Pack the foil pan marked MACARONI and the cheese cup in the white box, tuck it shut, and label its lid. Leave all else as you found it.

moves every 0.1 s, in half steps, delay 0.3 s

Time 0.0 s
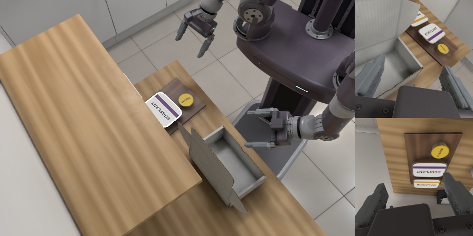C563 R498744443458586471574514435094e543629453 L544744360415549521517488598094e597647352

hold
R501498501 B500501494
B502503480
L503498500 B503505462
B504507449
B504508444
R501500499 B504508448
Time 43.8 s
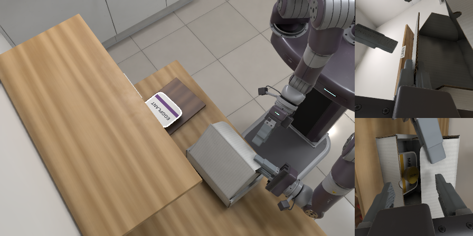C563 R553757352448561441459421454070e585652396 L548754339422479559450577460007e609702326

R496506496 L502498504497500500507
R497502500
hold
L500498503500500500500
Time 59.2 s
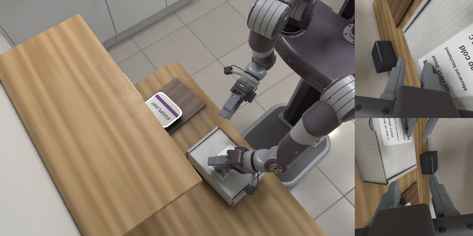C563 R526756378443545431471411466050e550663406 L518769340422560517560580492030e592672347

R472480526505498494500 L502490504483500503500
R485488516506500497500 L493482513487500502500
R496494507 L478486529
R501496501500500500500e503498503 L477502530503500500500e476504516
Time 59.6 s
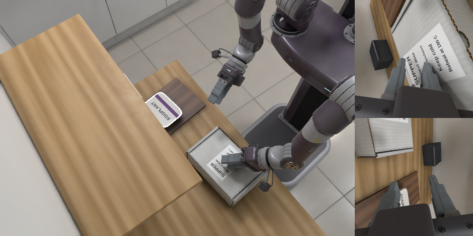C563 R517748388448554434466416458050e543649424 L528770342421560513559580487029e595671347

L489522514510500498500
L499516501514500497500
L503490497517500497500
L519482509514500497500
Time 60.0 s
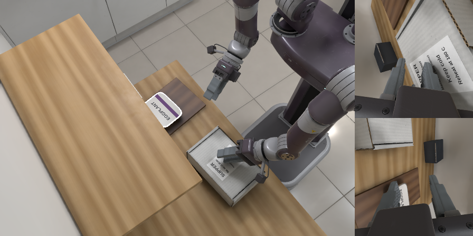C563 R514747390449556435465417456050e544646427 L525769346421560510558580483030e593670352

L545486534
L551504542497500500500
L528522526489500503500
L506518508486500503500
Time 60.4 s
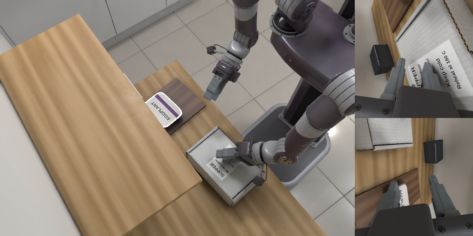C563 R514747390449556435465417456050e544646427 L525769347422560517560580492030e593669350

L500490503483500503500
L511482491487500502500
L526486472
L529502469503500500500
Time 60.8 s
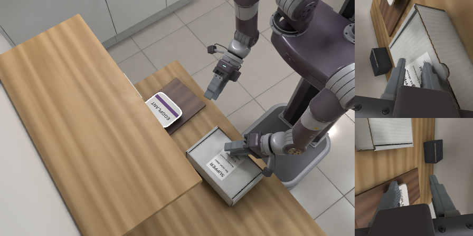C563 R515747390449556435465417456050e544646427 L531771353421560513558580487029e594670354

L516522483510500498500
L504518493514502497500
L500490497517500497500
L504474498513500495521
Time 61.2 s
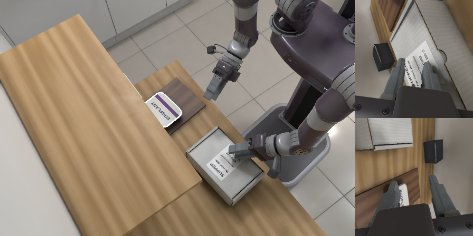C563 R514747390449556435465417456050e544646427 L534769350420560509558580483030e597668352

L508464497
L518454495
L532440489501500501500
L549432480
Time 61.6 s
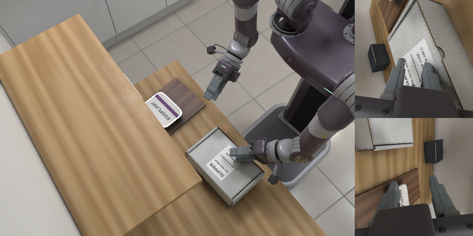C563 R514747390449556435465417456050e544646427 L535768348422560517560580492038e597667348

L560434471500500500500
L566438466
L568442466
L557452472
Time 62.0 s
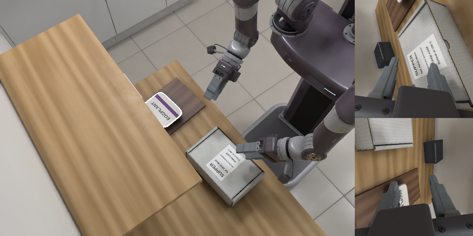C563 R514747390449556435465417456050e544646427 L542756345422560517560580493050e605656348

L540468480
L524480489
hold
hold
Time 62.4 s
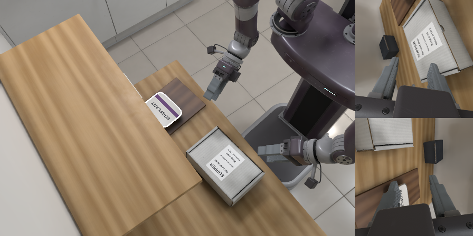C563 R515747390449556435465417456050e544646427 L555745339422560517560580493050e618645347

hold
hold
L503498500
R504498501
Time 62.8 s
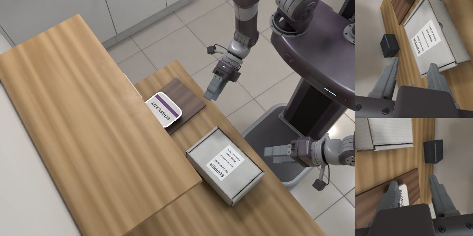C563 R514747390449556435465417456050e544646427 L559742337422560517560580493050e621643347

hold
hold
hold
hold
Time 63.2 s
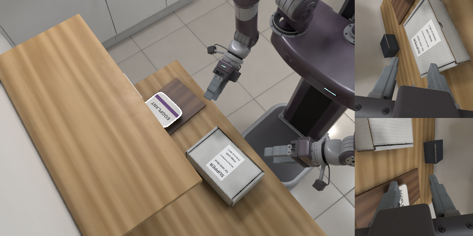C563 R515747390449556435465417456050e544646427 L559742337422560517560580493050e621643347

hold
hold
hold
hold
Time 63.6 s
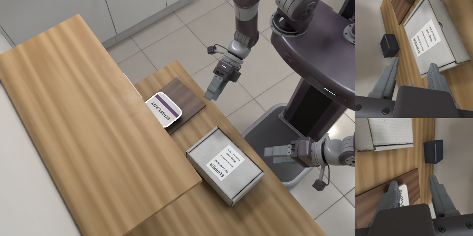C563 R515747390449556435465417456050e544646427 L559742337422560517560580493050e621643347

hold
hold
hold
hold
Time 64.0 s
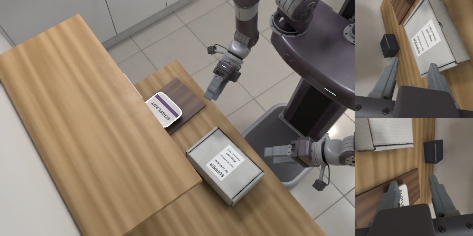C563 R515747390449556435465417456050e544646427 L559742337422560517560580493050e621643347

done
